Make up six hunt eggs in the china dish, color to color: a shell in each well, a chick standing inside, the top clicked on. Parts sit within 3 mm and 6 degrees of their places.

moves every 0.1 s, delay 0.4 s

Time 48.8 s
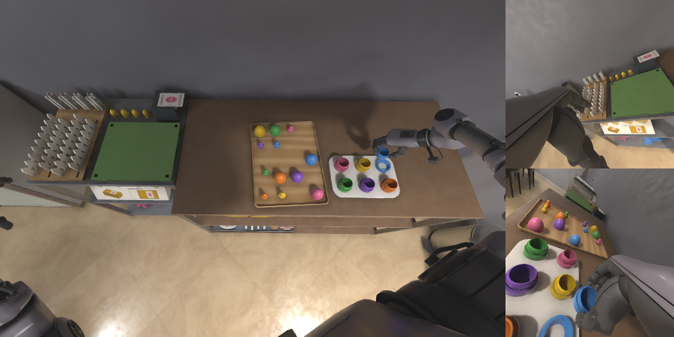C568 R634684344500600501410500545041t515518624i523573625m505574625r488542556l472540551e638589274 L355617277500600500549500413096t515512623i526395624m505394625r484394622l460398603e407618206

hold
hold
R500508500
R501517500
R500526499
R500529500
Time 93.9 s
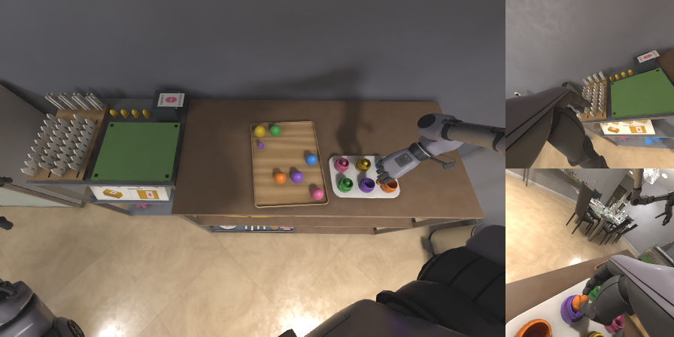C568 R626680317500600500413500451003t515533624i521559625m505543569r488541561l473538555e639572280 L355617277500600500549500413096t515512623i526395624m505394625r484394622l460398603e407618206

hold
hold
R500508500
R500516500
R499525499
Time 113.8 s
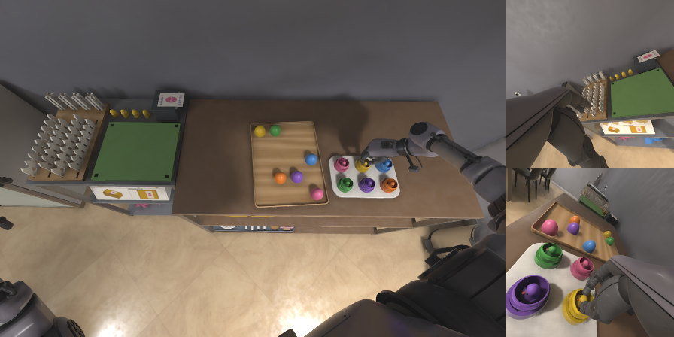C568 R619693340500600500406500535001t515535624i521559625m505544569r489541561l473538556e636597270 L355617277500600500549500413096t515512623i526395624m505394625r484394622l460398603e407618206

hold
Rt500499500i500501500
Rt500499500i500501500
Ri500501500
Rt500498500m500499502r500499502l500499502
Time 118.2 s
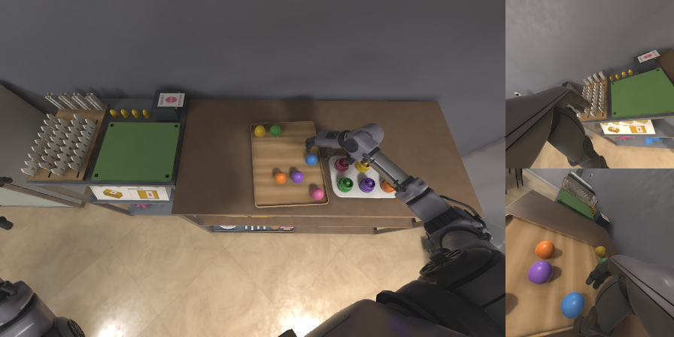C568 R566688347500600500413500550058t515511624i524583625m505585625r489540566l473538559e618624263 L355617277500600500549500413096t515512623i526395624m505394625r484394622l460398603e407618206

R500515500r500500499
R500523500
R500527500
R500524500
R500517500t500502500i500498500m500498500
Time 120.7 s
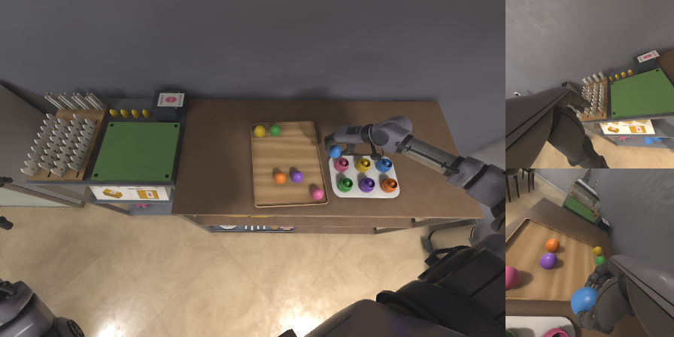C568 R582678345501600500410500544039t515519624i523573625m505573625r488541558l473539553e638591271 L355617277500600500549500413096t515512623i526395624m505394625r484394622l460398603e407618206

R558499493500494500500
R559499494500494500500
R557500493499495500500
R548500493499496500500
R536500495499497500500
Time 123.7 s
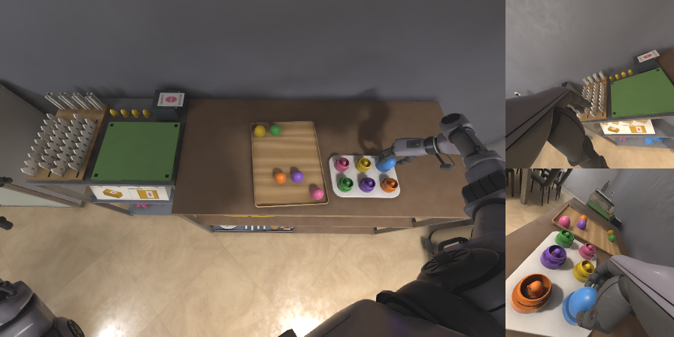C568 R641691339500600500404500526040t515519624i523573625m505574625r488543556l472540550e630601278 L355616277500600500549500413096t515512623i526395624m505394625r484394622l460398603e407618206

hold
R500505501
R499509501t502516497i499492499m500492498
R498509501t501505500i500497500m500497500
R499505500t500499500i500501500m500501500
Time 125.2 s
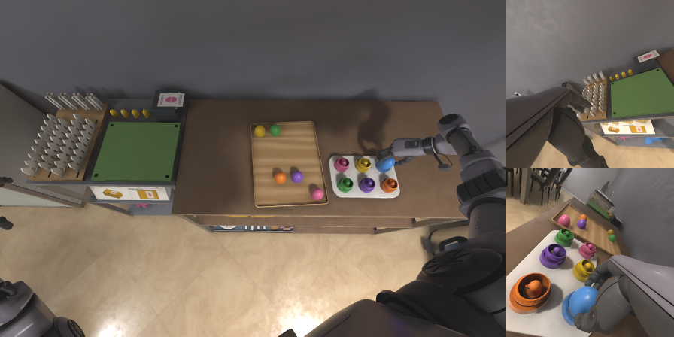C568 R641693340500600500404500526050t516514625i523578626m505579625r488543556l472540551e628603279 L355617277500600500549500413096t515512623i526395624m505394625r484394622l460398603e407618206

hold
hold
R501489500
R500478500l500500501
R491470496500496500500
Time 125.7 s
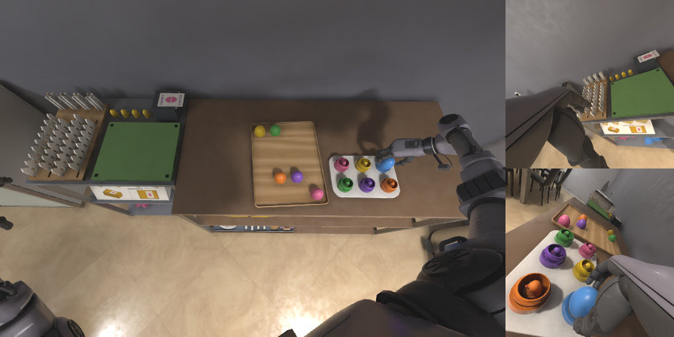C568 R641693340500600500404500526059t515510625i524584626m505584625r489540565l473537559e628603279 L355617277500600500549500413096t515512623i526395624m505394625r484394622l460398603e407618206

R478469491500493501500
R463478485500489501500
R453491481500485501500
R446499477500482501500
R446500477499482501500
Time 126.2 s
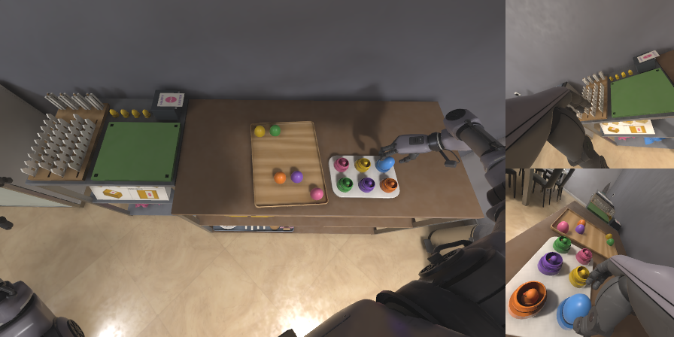C568 R638684339501600500403501523059t515510625i524584626m505584625r489540566l473537560e635594276 L355617277500600500549500413096t515512623i526395624m505394625r484394622l460398603e407618206

R448499478499483500500
R448499478500483500500
R449500478500483501500
R448501477500482501500
R448505477500482501500
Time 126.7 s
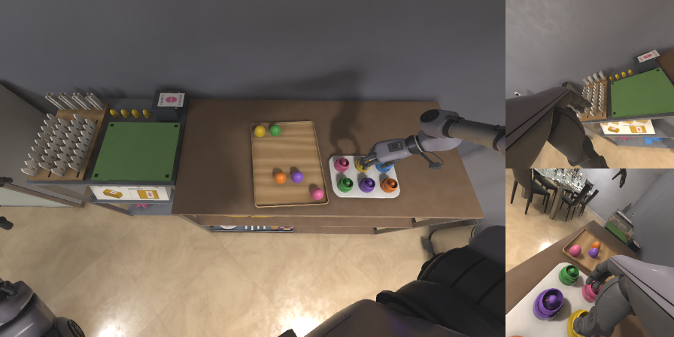C568 R614680328500600500400500496059t515510625i524584626m505584625r489540566l473537560e638571280 L355617277500600500549500413096t515512623i526395624m505394625r484394622l460398603e407618206

R448509479500482501500
R449514480500483500500
R452518482501483500500
R461516485501486500500
R470513488500490500500
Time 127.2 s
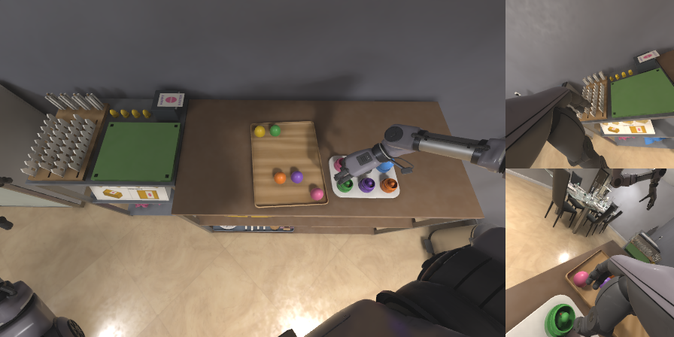C568 R588681316500600499406500466059t515510625i524584626m505584625r489540566l473537560e639576278 L355617277500600500549500413096t515512623i526395624m505394625r484394622l460398603e407618206

R484507493500494499500
R494503497
hold
hold
R500507500
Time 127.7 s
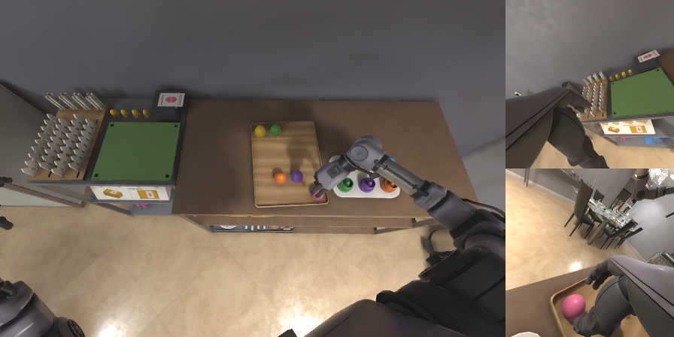C568 R567688308500600500417499444059t515510625i524584626m505584625r489540566l473537560e628615260 L355617277500600500549500413096t515512623i526395624m505394625r484394622l460398603e407618206

R500515500
R499523500
R500527500
R500523500
R500516499t500501500i500499500m500498500
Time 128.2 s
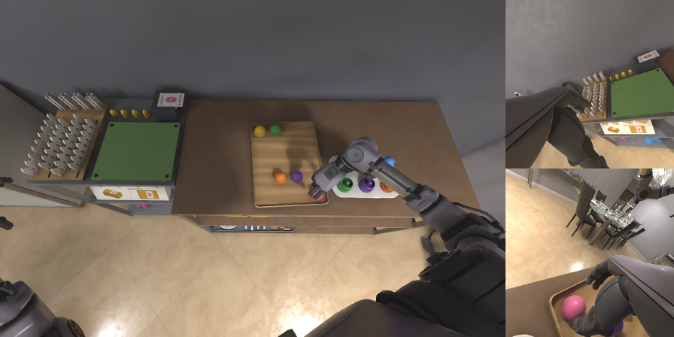C568 R567690308500600500418500443059t515510625i524584626m505584625r489540566l473537560e625619259 L355617277500600500549500413096t515512623i526395624m505394625r484394622l460398603e407618206

R500509500t500505500i500495500m500495500
R500505500t500508500i499492500m500491500
Rt500511500i499490500m500490500
Rt500511500i499489500m500489500
Rt500498500i500498500m500500499
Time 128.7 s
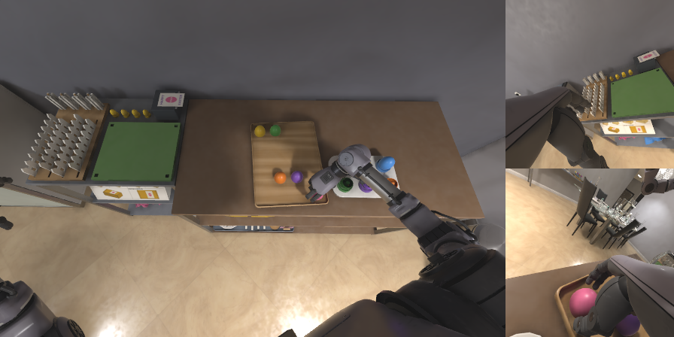C568 R567701308500600500418500443057t515510625i524583626m505583625r489540566l473537560e617628256 L355617277500600500549500413096t515512623i526395624m505394625r484394622l460398603e407618206

Rt500504499i500499499m500499499l500500499
R500499500t501510498i500498499m500497498r500500498l500500498
R500493500t501513498i500496499m500495499r500500497l500500497
R501483500i500495499
R502470501t501512498i499493499m500493498r500500497l500500497
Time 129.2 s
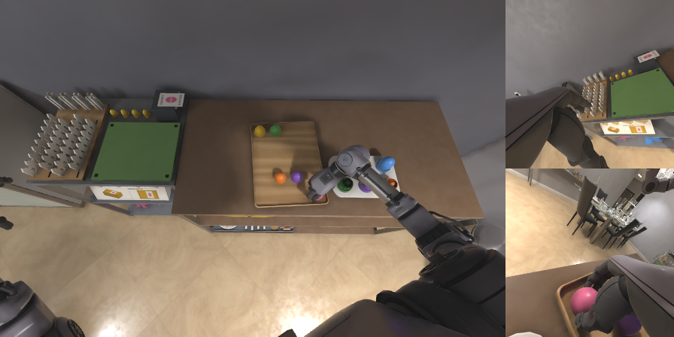C568 R567701308500600500418500443042t515516625i523573626m505574626r489540566l473537560e616629255 L355617277500600500549500413096t515512623i526395624m505394625r484394622l460398603e407618206

R504460504r500500497
R510458512500501500500l500500498
R518461520500503500500m500494499r500500497l500500498
R526472528500503501500
R531482533500503501500t501510498i500495499r500501497l500501498
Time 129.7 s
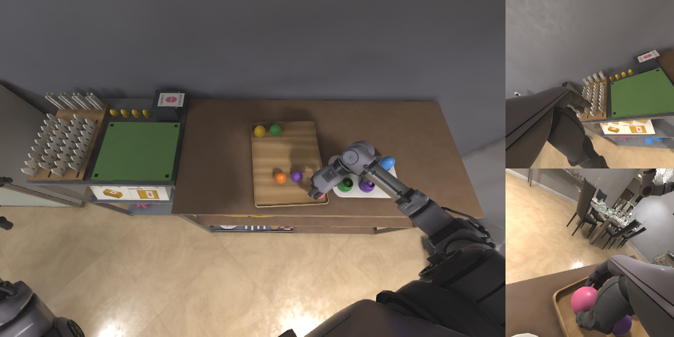C568 R567693308500600500418500443040t515519624i523574625m505574625r489540562l473537556e621624257 L355617277500600500549500413096t515512623i526395624m505394625r484394622l460398603e407618206

R534492537499503501500t501508499i500496499m500496499
R535497538500503500500
R535500538500502500500m500495499r500501499l500501499
R534500535500502499500t501510499i500495500
R527500529500502499500t501512498r500501499l500501499
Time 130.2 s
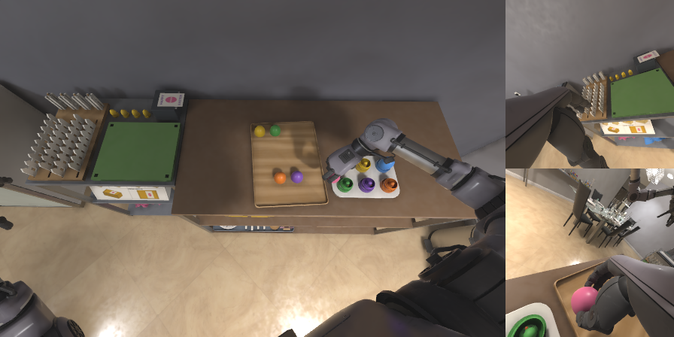C568 R577678319500600500416500446040t515519624i523573625m505573625r488541558l473538553e634602270 L355617277500600500549500413096t515512623i526395624m505394625r484394622l460398603e407618206

R518501520i500494499m500494498r500501499l500501499
R510501510l500501499
R503501504t500508499i500496499m500496499
hold
hold
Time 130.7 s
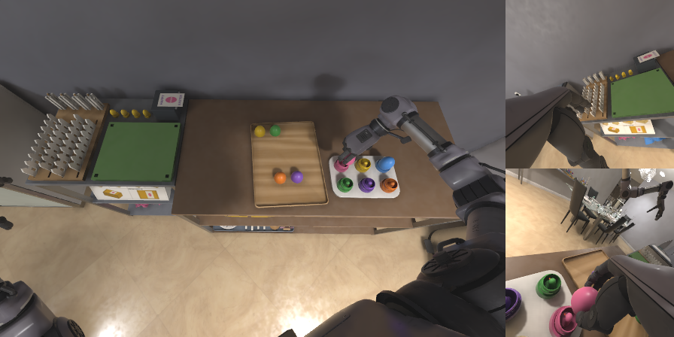C568 R594677337499600500413499450040t515518624i523573626m505573625r488542556l472539552e627605277 L355617277500600500549500413096t515512623i526395624m505394625r484394622l460398603e407618206

R500509499t501510499m500495499r500500501
R500520499t501513498i500494499m500494498
R499530499m500493498
R500532500t501515497i499492499m500492498r500500499
R500526501
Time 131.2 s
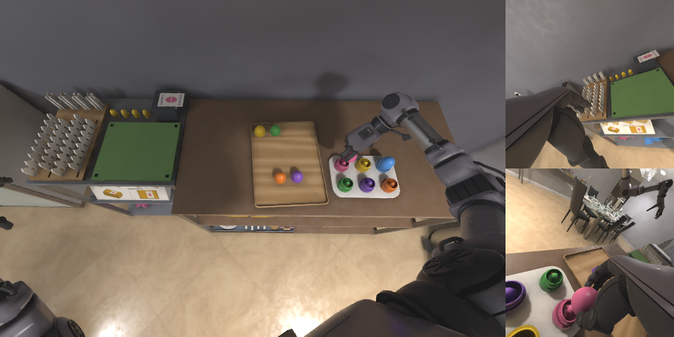C568 R596677340500600500413500450040t515518624i523573625m505573625r488543556l472540551e625607279 L355617277500600500549500413096t515512623i526395624m505394625r484394622l460398603e407618206

R500517500t502517497m500491498
R500513500t502516497m500492498
R501512500t502515498i500493499
R500512500t501516497
R500514498t501517497i499490498m500490498
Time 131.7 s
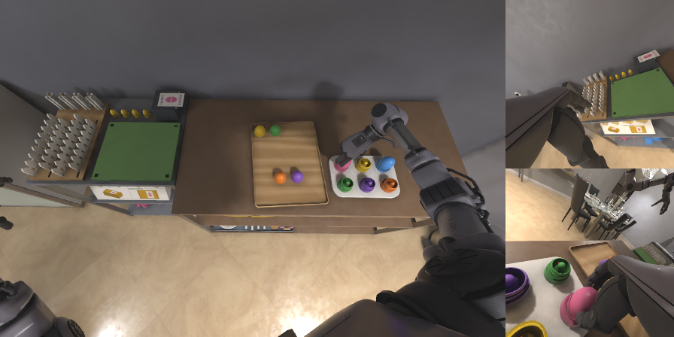C568 R596691340500600500413500450040t515518624i523573626m505573625r488543556l472540551e616616280 L355617277500600500549500413096t515512623i526395624m505394625r484394622l460398603e407618206

R500513498500501500500t501519496i499489498m500489498
Rt501520496i499488498
R499507498
R499500498
R499494498
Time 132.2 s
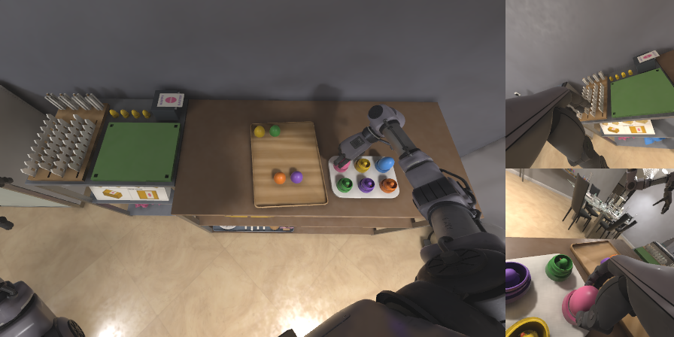C568 R596693340500600500414500450041t516519624i523574625m505574625r488543555l472540551e613618280 L355617277500600500549500413096t515512623i526395624m505394625r484394622l460398603e407618206

R499490499
R500491500t501518496i499491498m500490497
Rt501515498i499493499m500492498
hold
hold
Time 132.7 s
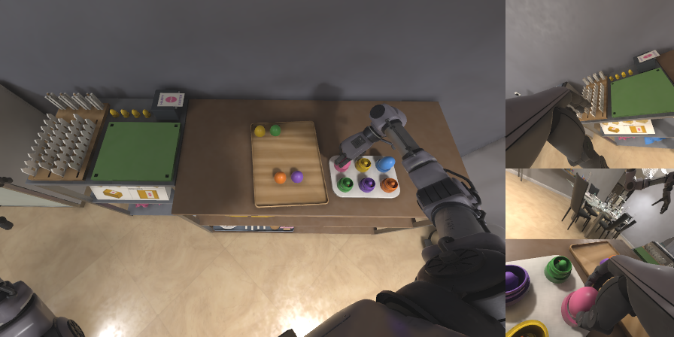C568 R596692340500600500413500450040t515518624i523573625m505574626r488543555l472540551e615617280 L355617277500600500549500413096t515512623i526395624m505394625r484394622l460398603e407618206

hold
R501505501
R501509501t502512498i500494499m500494498
R500508501t501504500i500498500m500498500
R500504500t500499500i500501500m500501500
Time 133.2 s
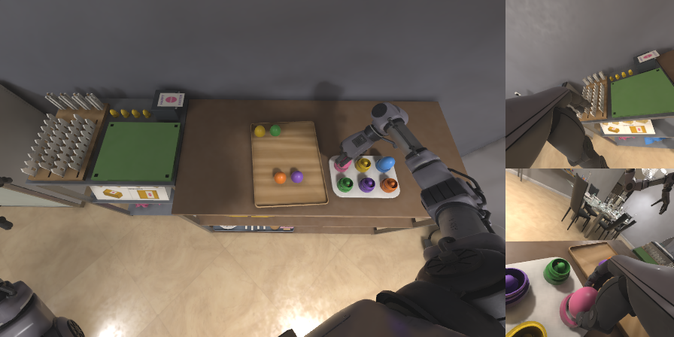C568 R596690340500600500413500451041t515518625i523573626m505574626r488543555l472540551e617616279 L355617277500600500549500413096t515512623i526395624m505394625r484394622l460398603e407618206

hold
Rt499499500i500501500m500501500
Ri500501500m500501500
Rt500497500i500503500m500503500
Rt500494500i501507500m500507500r500499503l500499502
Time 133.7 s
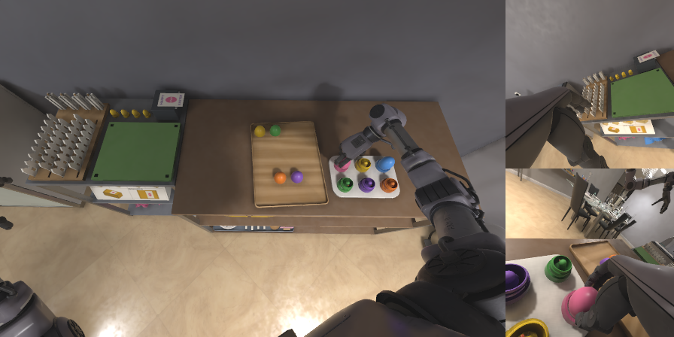C568 R596693340500600500413500451044t515517625i523575626m505575626r488543555l472540551e614617280 L355617277500600500549500413096t515512623i526395624m505394625r484394622l460398603e407618206

Rt500493500i501508500m500508500r500499505l501498505
Rt500496500r500499506l501498507
Ri500502500m500502500r500499506l500499505
Rr500499505l500500504
Rt500501500r500499504
hold
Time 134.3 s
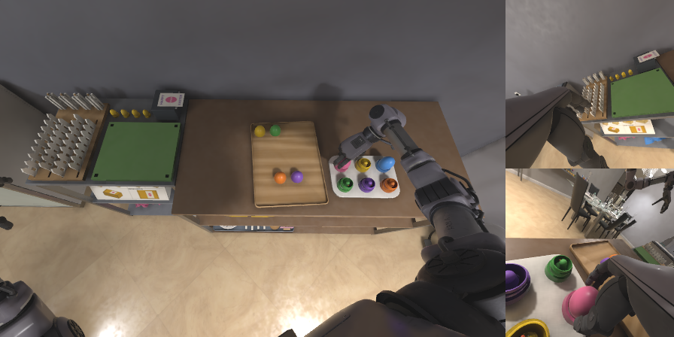C568 R596693340500600500413500451056t515511625i524582626m505582626r488542558l473539553e614618280 L355617277500600500549500413096t515512623i526395624m505394625r484394622l460398603e407618206

hold
R500489500
R498478500
R489469498
R474469495500501500500
R459479491
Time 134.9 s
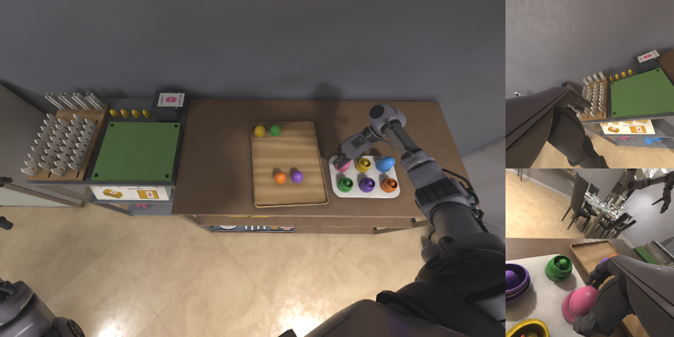C568 R596693340500600500413500451059t515510625i524584626m505584626r489540566l473538559e614618280 L355617277500600500549500413096t515512623i526395624m505394625r484394622l460398603e407618206

R450492489500502501500
R445499488500502501500
R444500488500502501500
R446500489500502500500
R446502489500502500500
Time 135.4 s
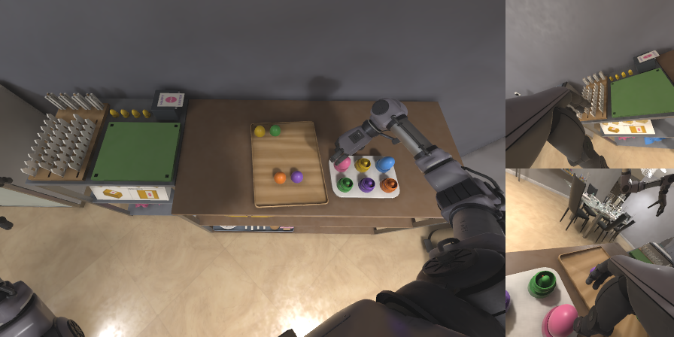C568 R587680338501600500413501451059t515510625i524584626m505584626r489540566l473538559e622612277 L355617277500600500549500413096t515512623i526395624m505394625r484394622l460398603e407618206

R445505489500502500500
R446510489500502501500
R447515489500502501500
R452517489500502500500
R460515491500502500500
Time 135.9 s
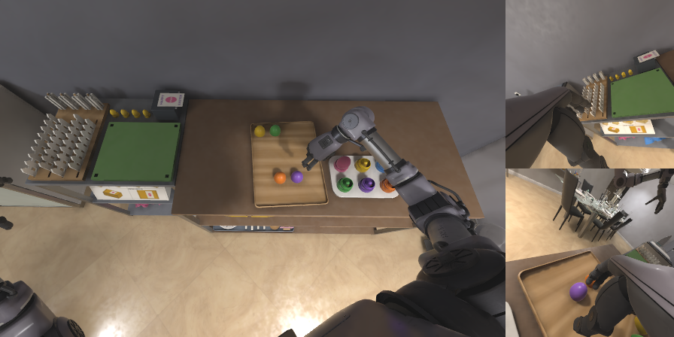C568 R559680332501600500411501454059t515510625i524584626m505584626r489540566l473538559e611625273 L355617277500600500549500413096t515512623i526395624m505394625r484394622l460398603e407618206

R471511494
R485506497
hold
hold
hold
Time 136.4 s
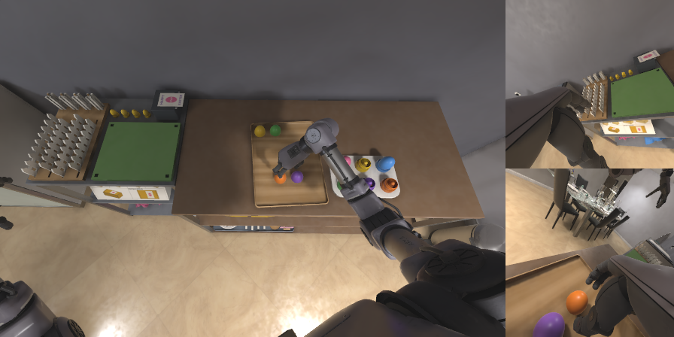C568 R533687326500600500409500458059t515510625i524584626m505584626r489540566l473538559e586640266 L355617277500600500549500413096t515512623i526395624m505394625r484394622l460398603e407618206

hold
R500507500
R501515500
R500523500
R500526500
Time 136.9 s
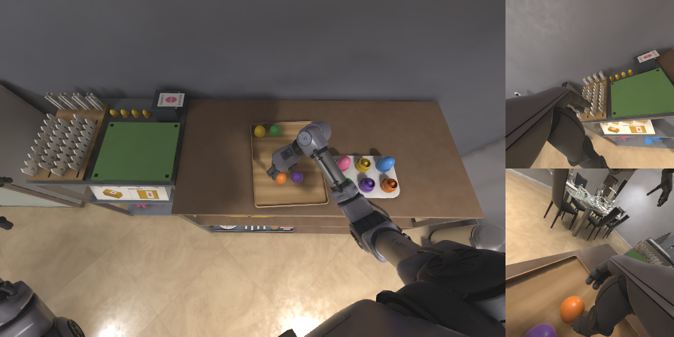C568 R530688325500600500409500458059t515510625i524584626m505584626r489540566l473538559e581642265 L355617277500600500549500413096t515512623i526395624m505394625r484394622l460398603e407618206

R500523500
R500516499i500499500m500498500
R500509500t500503500i500496500m500494500
R500505500t500507500i499493500m500491500
Rt500510499i499490499m500489499
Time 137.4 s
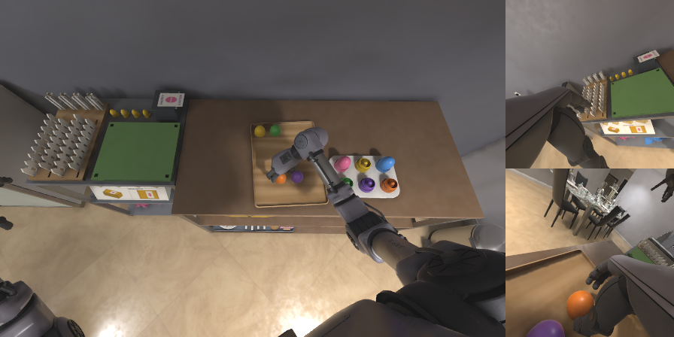C568 R530698325500600500409500458059t515510625i524584626m505584626r489540566l473538559e579642264 L355617277500600500549500413096t515512623i526395624m505394625r484394622l460398603e407618206

Rt500510499i499489499m500489499
Rt500502500i499495500m500499500
Rt500501500i500501500m500499499
R500498500t501506499i500500499m500497499r500500499l500500499
R500490500t501511498i500497499m500495498r500500497l500500497
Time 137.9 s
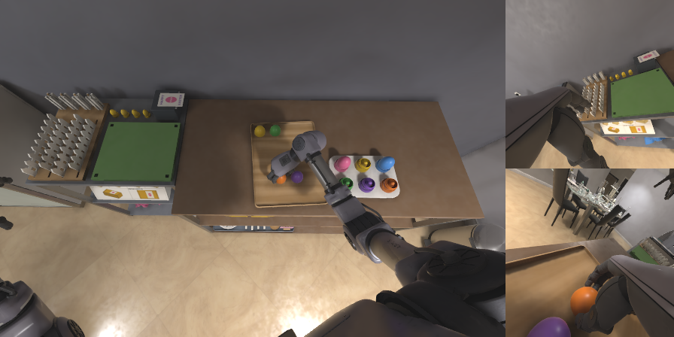C568 R530701325500600500409500458043t515517625i523575625m505574626r489540566l473538559e577643264 L355617277500600500549500413096t515512623i526395624m505394625r484394622l460398603e407618206

R501479500t501512498i500495499m500494498
R504464500i500494499m500492498r500500497l500500498
R510454499500499500500r500500497l500500498
R524456498500498500500i500495500l500500498
R539464497499497500500r500500497l500500498
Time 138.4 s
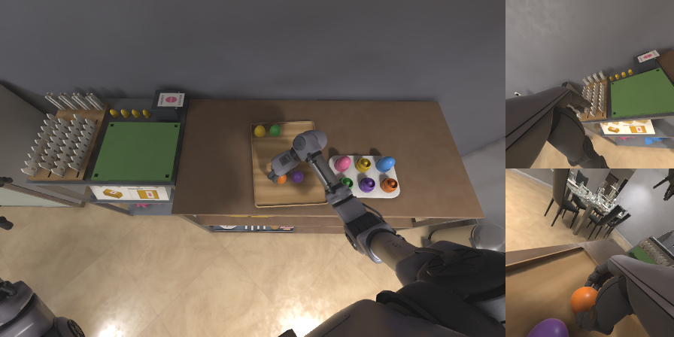C568 R530699325500600500409500458041t515518624i523574625m505574625r489540564l473538557e578643264 L355617277500600500549500413096t515512623i526395624m505394625r484394622l460398603e407618206

R551478496499496500500
R555488496499496500500t500511498r500501497l500501498
R558496495499496500500
R557499495499496500500
R558501495500496500500r500501498l500501498
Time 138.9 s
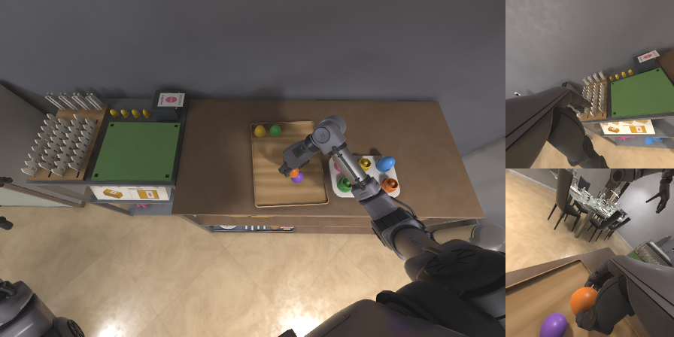C568 R541679324500600501411500455039t515518624i523572625m505572625r489540560l473538554e595637266 L355617277500600500549500413096t515512623i526395624m505394625r484394622l460398603e407618206

R558500495500496500500
R559500495500497500500
R558500496500497500500
R557500496499496500500
R558500495499496500500
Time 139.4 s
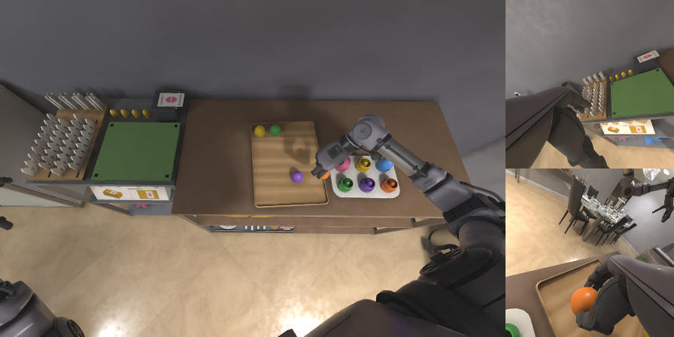C568 R570677322500600500414500449039t515519624i523572625m505573625r488542556l472539552e626614269 L355617277500600500549500413096t515512623i526395624m505394625r484394622l460398603e407618206

R557500495500496500500
R557499495500496500500
R557499495500496500500
R557500495500496500500
R558500494499496500500
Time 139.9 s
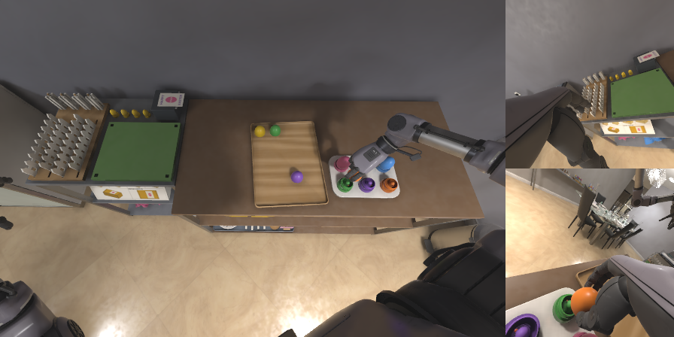C568 R600678320500600500417500444039t515519624i523572625m505573625r488542556l472540551e639583275 L355617277500600500549500413096t515512623i526395624m505394625r484394622l460398603e407618206

R556500495499496500500
R544500496500497499500
R531501496500498499500
R517500498
hold
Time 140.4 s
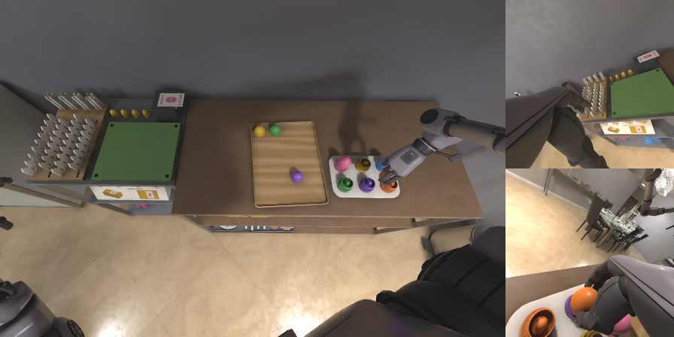C568 R630677318499600500421499438039t515519624i523572625m505573625r488542556l472540551e639573280 L355617277500600500549500413096t515512623i526395624m505394625r484394622l460398603e407618206

hold
hold
hold
R501510500t500513498i500494499r500501500l500501500
R501520500t501517497i500492498m500491498
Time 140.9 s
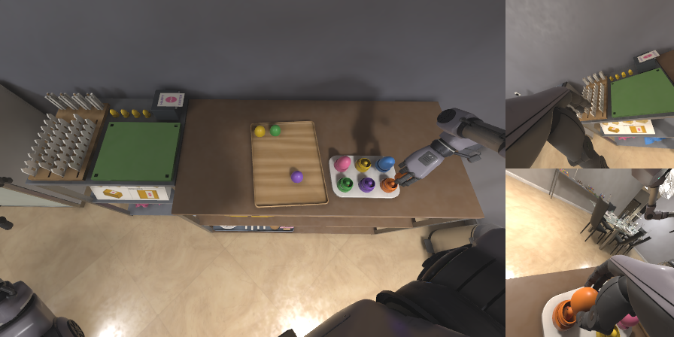C568 R641677317500600500423500436039t515519624i523572625m505573625r488542556l472540551e639578277 L355617277500600500549500413096t515512623i526395624m505394625r484394622l460398603e407618206

R499531499t501518496
R499532501t501517497
R499527501t501515498i500494499
R499519500t502516497i500492499m500490497
R500514500t502515498i500493499m500491498
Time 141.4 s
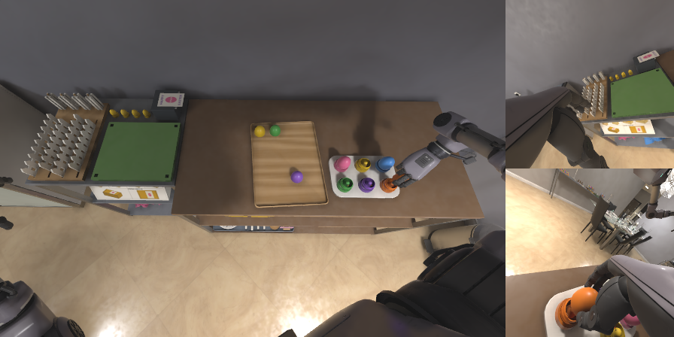C568 R641682316500600500423500436038t514519624i523572625m505572625r488543556l472540551e639585274 L355617277500600500549500413096t515512623i526395624m505394625r484394622l460398603e407618206

R500512500
R500512500t501517497
R499514499t501518496i499491498m500489497
Rt501520496i499489498m500487497
hold
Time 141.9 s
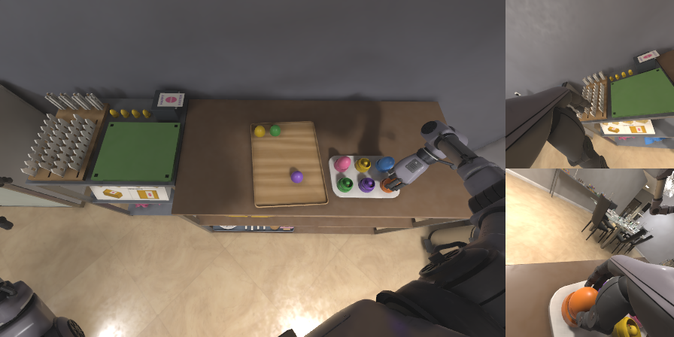C568 R641693317500600500423500436040t515518624i523572625m505573626r488543556l472540551e632602273 L355617277500600500549500413096t515512623i526395624m505394625r484394622l460398603e407618206

R498507498
R498500498
R499495498
R499490499
R500491500t502517497i499492499m500490497
